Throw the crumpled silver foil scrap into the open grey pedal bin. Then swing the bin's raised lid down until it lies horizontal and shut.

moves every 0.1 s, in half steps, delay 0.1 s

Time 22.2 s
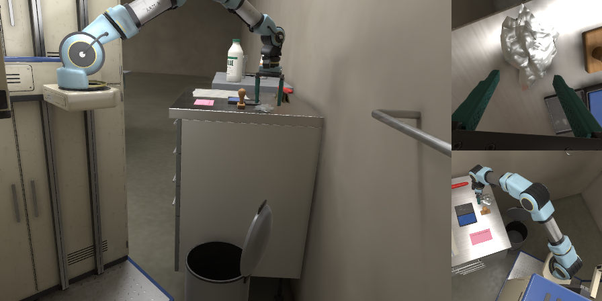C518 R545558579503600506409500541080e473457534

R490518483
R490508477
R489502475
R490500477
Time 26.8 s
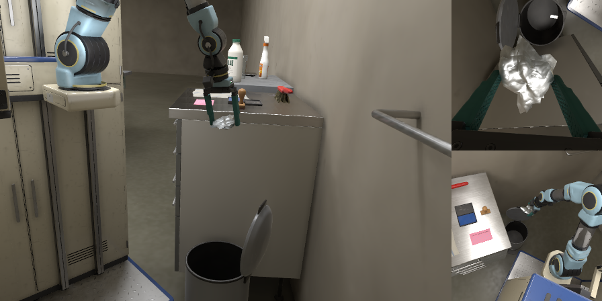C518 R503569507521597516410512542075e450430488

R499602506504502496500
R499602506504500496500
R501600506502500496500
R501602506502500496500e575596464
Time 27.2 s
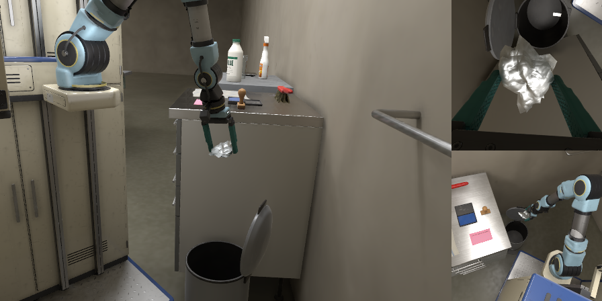C518 R503589508523596517410514542075e464443481

R500602504502500496500e569602461
R500600504502502496500
R499602508502502496500
R499602510502500496500
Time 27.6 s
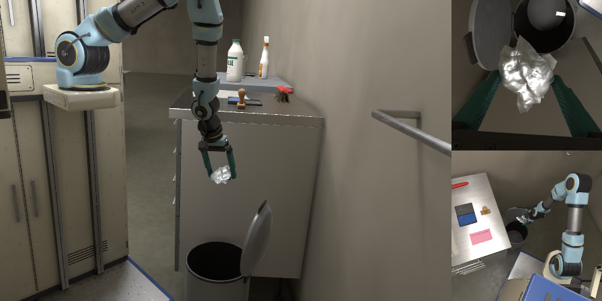C518 R503611509525595518411515543075e479465474

R499600510502500496500
R499600512
R499600514e527612491
R500600518e522612496
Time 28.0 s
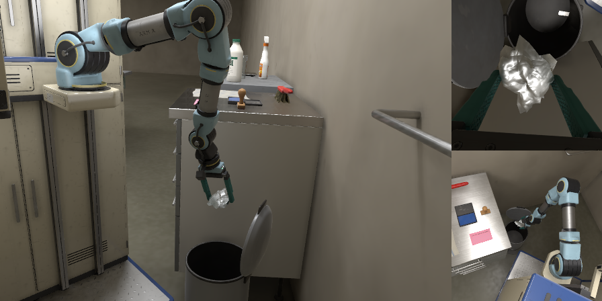C518 R503634511527594519411517543075e489489472

R500594518e517602508
R498578516e514580517
R499556510e507558511
R501528506e502532504
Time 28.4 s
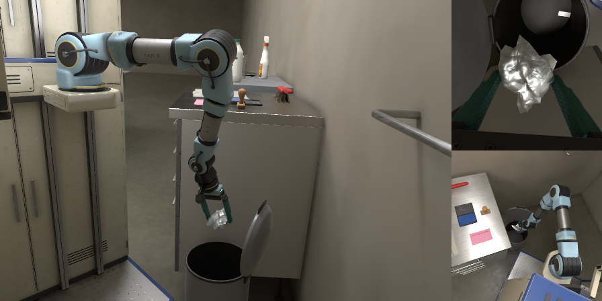C518 R503654515527594519411517543075e493510473

Re500514502
hold
hold
hold
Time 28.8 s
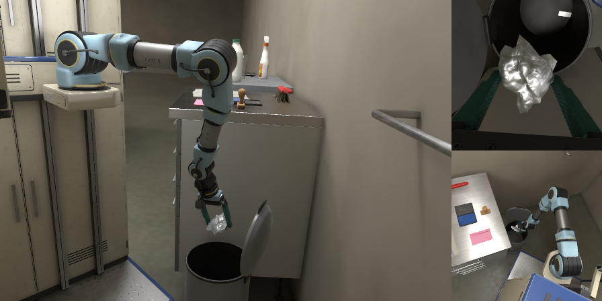C518 R503658516527594519411517543075e493514473

hold
R498502498
R500514498e500514500
R500528500e500530500
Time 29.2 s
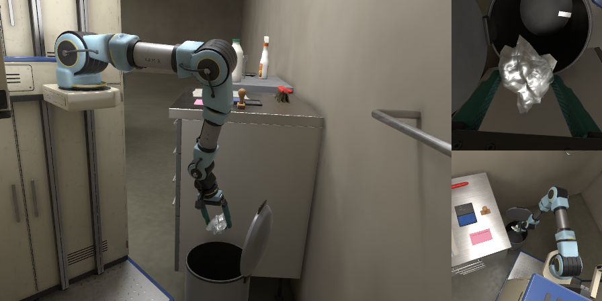C518 R503659516527594519411517543075e493515473

R498542500e500544502
R500550500e500552502
R500544500e500546500
R498540500e500542500
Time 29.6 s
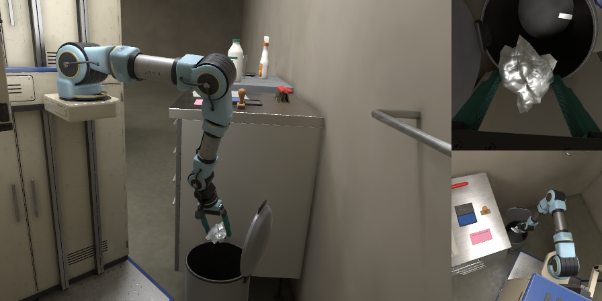C518 R503670516527594519411517543075e493526473

R498540500e500542500
R498540500e500542500
R500540500e500542500
R500538500e500540500
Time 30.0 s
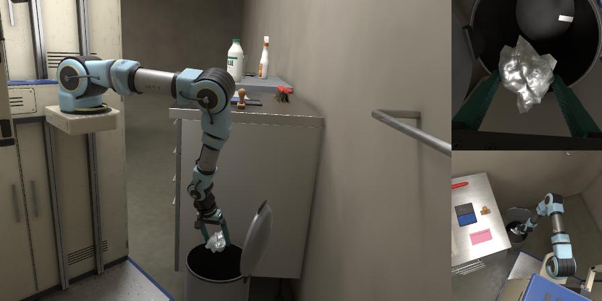C518 R503678516527594519411517543075e493533473

R500530500e500534498
R500514500e500518498
Re500504502
hold
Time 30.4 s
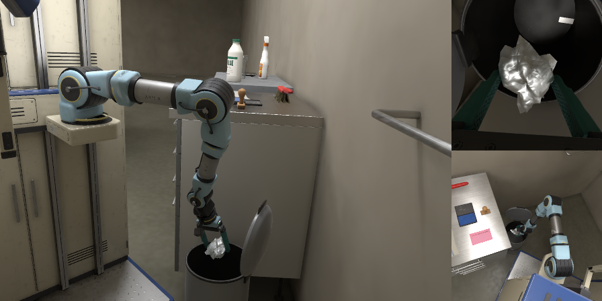C518 R503683516527594519411517543075e493539473

hold
hold
R500500500500500500505
hold
hold
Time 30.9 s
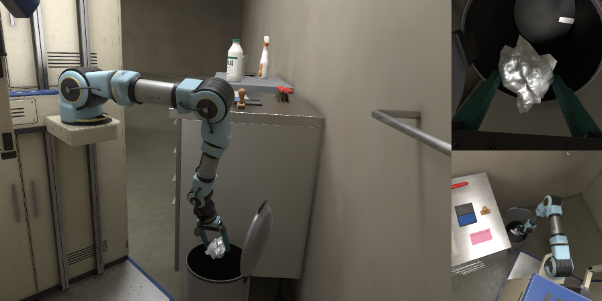C518 R503683516527594519411517543076e493539474

hold
hold
R502482498500500498500
R506458495500500496493
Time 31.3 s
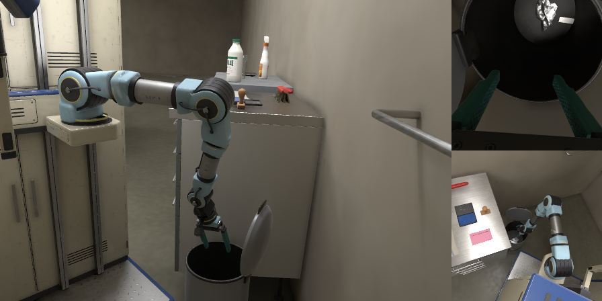C518 R503683516527594519411517543080e493539474

R512428495499500494500
R517408492497500494494
R519396490495500494500
R517394490497500494496
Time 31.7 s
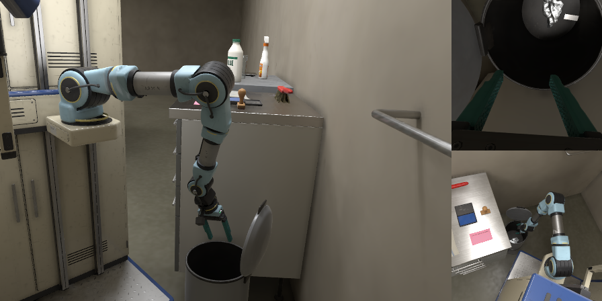C518 R506669514531593518412521543069e492525474

R517396492497500494500e470398505
R519396490497500494495
R519396490497500492500
R519394490495500492494
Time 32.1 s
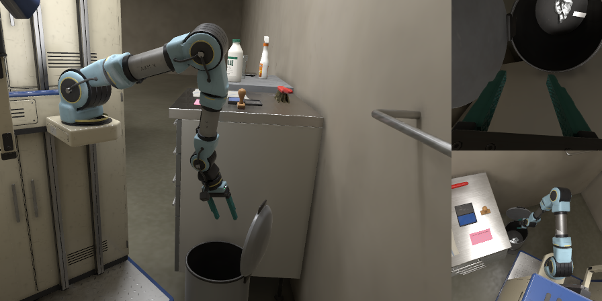C518 R510643512536592515413527542060e484497477

R527398487495500494500
R538406480497500494500
R559434470497500492500
R579468462495500490496e489488491
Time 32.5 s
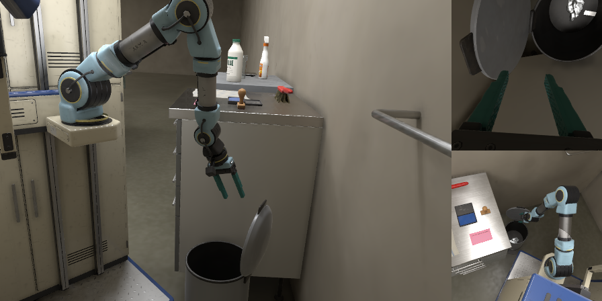C518 R516624509540591513415532542054e475481480

R577492462495500492500
R559500468
R534502483500500498500
R513500493
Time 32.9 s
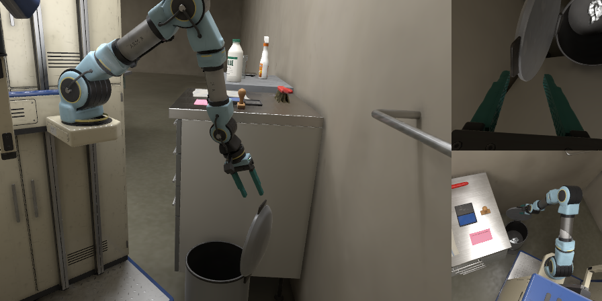C518 R531621502544589511416537541050e475481478

hold
hold
R504514498
R510530495
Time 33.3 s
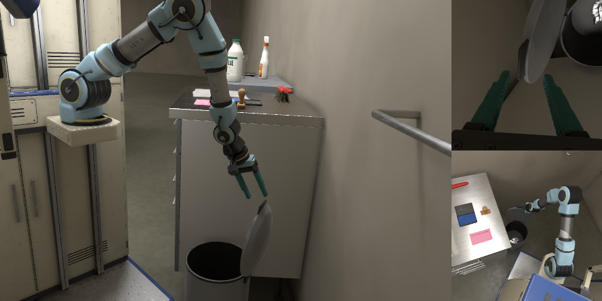C518 R533621501545589511417537541050e475481478

R513546491
R507552493500500498500
R473542511499500494500
R437526530499500492500
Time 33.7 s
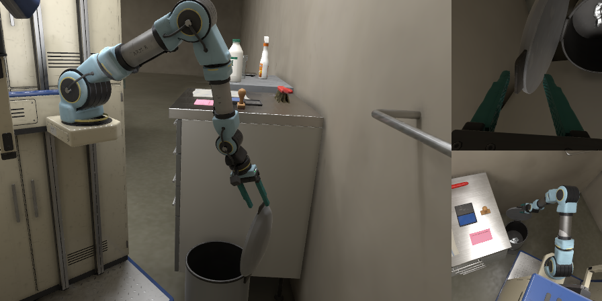C518 R535630499545589511417537541050e480490475

R416516542501498492500e507518493
R412516545501498492500e511528493
R412520543501498490500e520540498
R416528542501498488503e530560503
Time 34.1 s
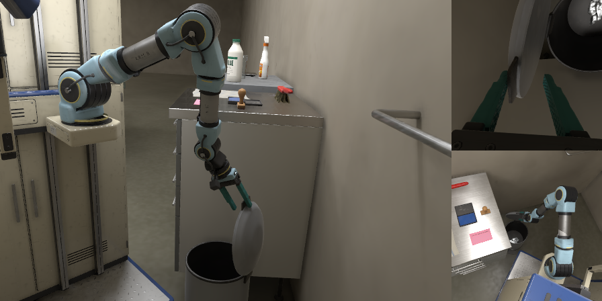C518 R519635507551586511419543540050e482495474

R422540540501498488500e539584504
R425552538501496488508e541608506
R433564535501496490500e539624510
R443572530501498490509e534632515
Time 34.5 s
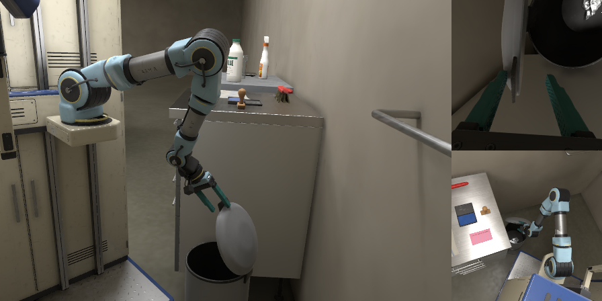C518 R502643515558580512423551538060e490512475

R448576525501498490500e522640518
R448580523501498490508
R456584520501498490500
R464586518499496490504e492630523
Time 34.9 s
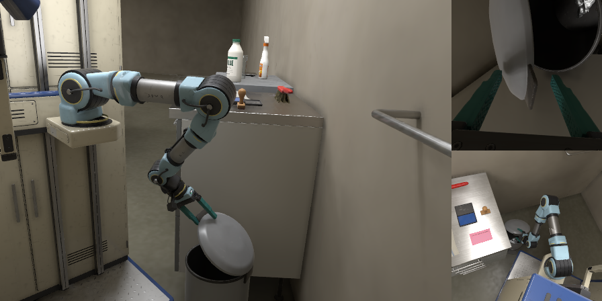C518 R489661522565575514426557537076e495549481

R471582515499496490500
R475576511499498492500
R481566508499498494500
R486554505500498496500e481562510
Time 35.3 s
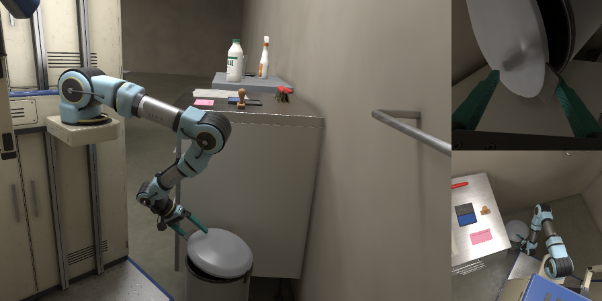C518 R484677524569571515429562535080e492567485

R486550505500500496500
R483540508502500496500
R471506515
R462466518
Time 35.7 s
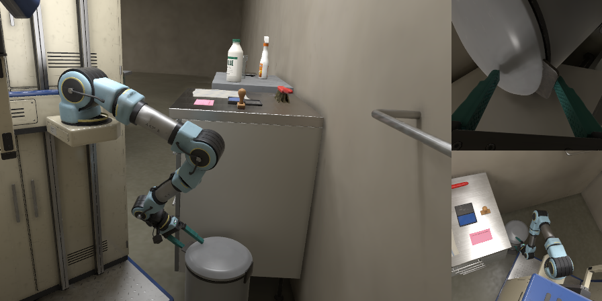C518 R480689526571568516431564534080e488580488

R465440515503500506500e510474497
R477428512505500512500e519446484
R492414505510500519500e527404467
R504406500513498525500e526372455
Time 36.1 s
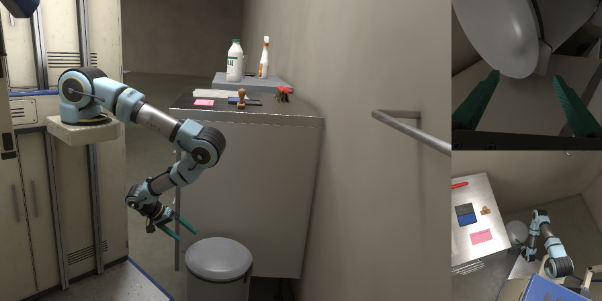C518 R474678529568571517429560536080e490574487

R508418497510498523500e518374460
R506442497508500517500e507406469
R502466498505500510500e500448482
R500488498
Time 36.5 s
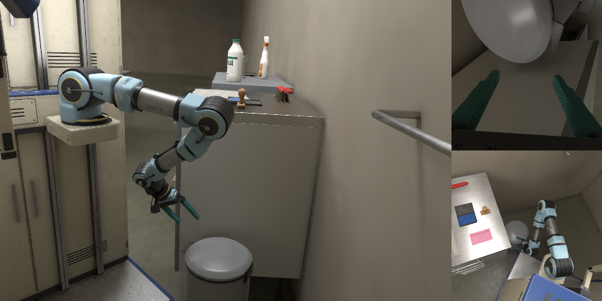C518 R475661529556579523420545539080e494550479

hold
hold
hold
hold
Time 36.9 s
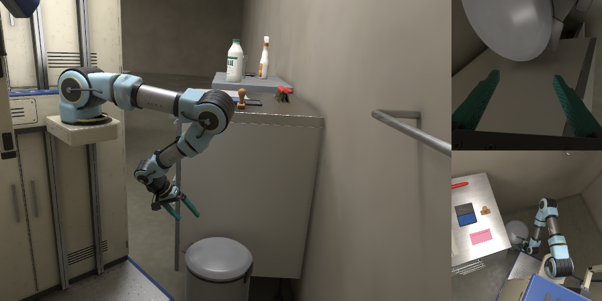C518 R475660529555580523419544540080e494548478

R500500500
hold
R500500500
hold
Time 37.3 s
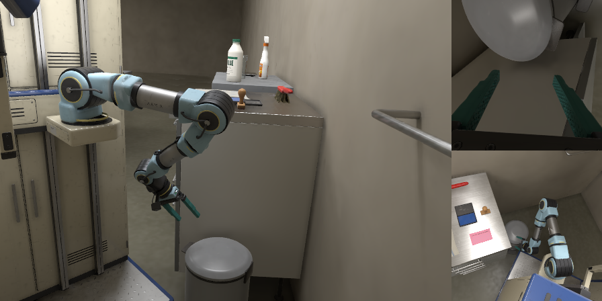C518 R475660529555580523419544540080e494548478

hold
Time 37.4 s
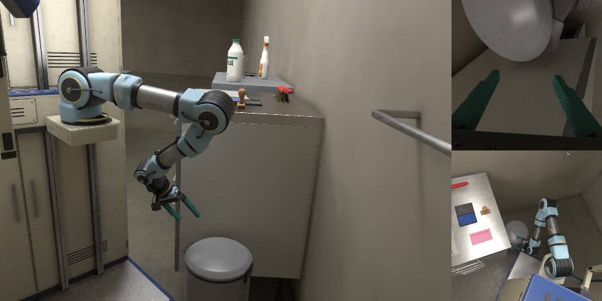C518 R475660529555580523419544540080e494548478

hold
R500498500
done
